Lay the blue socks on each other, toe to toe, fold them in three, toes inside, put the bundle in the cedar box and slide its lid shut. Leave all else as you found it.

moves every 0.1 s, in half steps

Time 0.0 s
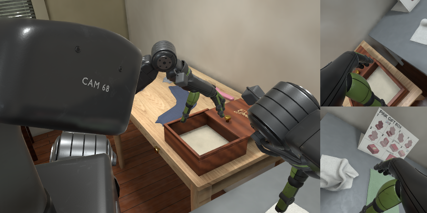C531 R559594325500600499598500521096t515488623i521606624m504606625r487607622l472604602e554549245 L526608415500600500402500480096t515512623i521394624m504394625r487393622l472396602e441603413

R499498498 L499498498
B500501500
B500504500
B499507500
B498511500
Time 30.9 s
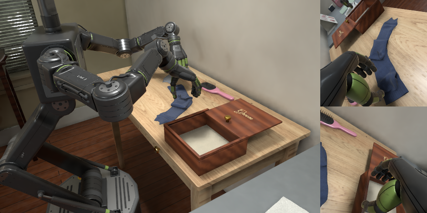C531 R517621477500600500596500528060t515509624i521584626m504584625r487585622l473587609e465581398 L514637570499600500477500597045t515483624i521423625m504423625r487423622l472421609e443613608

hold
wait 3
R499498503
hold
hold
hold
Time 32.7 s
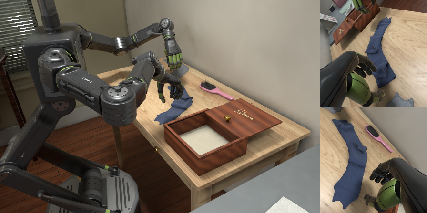C531 R500634495500600499572501570037t515522624i521572625m504574625r487575622l473577609e467587402 L507635583500600500477500597045t515483624i521423625m504423625r487423622l472421609e437613615

R468522530500476500500m500501500 L496496506
R477514520500484500500
R489506510502492499500 L497498499
hold
R499498498500500500500
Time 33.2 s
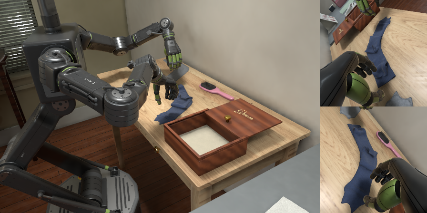C531 R496637498500600500564500577040t515520624i521574626m504575625r487575622l473577609e469589404 L507635584499600500477500597045t515483624i521423625m504423625r487423622l472421609e437612616

hold
R498502501t500501500i500499500r500499500l500499500
R497516503500504500500t500505499i500497499m500499500
R497536503500508500500t500501500i500499500
R496558506502510499500t500499500
R497572509502512499500
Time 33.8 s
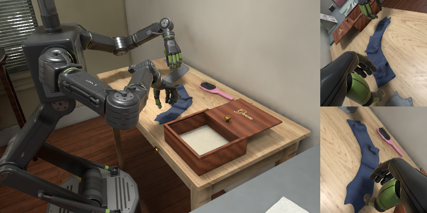C531 R496645499500600500568500574037t515522624i521573625m504574625r487574622l473576609e469593405 L507635584499600500477500597045t515483624i521423625m504423625r487423622l472421609e437612616

R496568508501510497500
R497558505499506498500
R498542501
R497528499500502500500
R497514499
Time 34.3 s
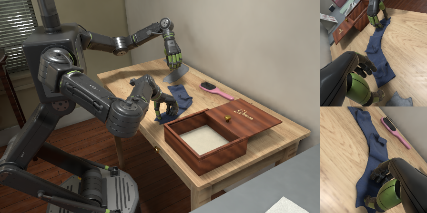C531 R495659501500600501571499570038t515520624i521573625m504573625r487574622l473576609e468601407 L507635584499600500477500597045t515483624i521423625m504423625r487423622l472421609e437612616

R497510499500500500500
hold
R497508497t501504501i500498500m500497501r500497500l500497500
R497506499t501506500i500497500m500499500r500494500l500494500 L500498500
R500504500t501513498i500493499m500498499r500494500l500494500
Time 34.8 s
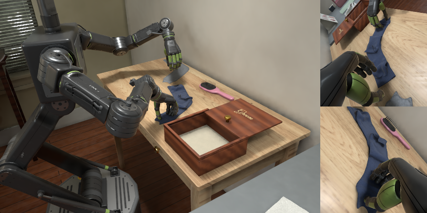C531 R495658501500600501571499570036t514521625i521571625m504572625r487571622l472573609e468601407 L507635584499600500477500597045t515483624i521423625m504423625r487423622l472421609e437612616

Rt502519496i500490498m500495499r500495500l500495500
R500504500r500496500l500496500
R500502500t501509498i499493499m500495500r500496500l500496500
R500502500t500505499i499495499m500496500r500496500l500496500
R500502500t500504499i500495499m500496500r500496500l500496500
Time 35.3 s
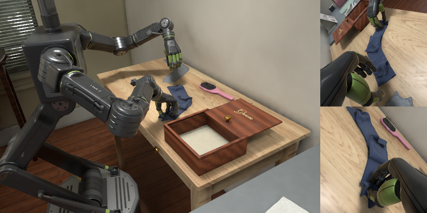C531 R496659502501600501571499570007t516540621i520560623m504565624r487564622l472566609e469602408 L507635584499600500477500597045t515483624i521423625m504423625r487423622l472421609e437612616

R501504502t500504499m500497500r500497500l500497500
Rt500504499i500496500m500497500r500497500l500497500
R498504501
R500504500t500505499i500496500m500498501r500498500l500498500
R501504502i500496499m500498500r500498500l500498500
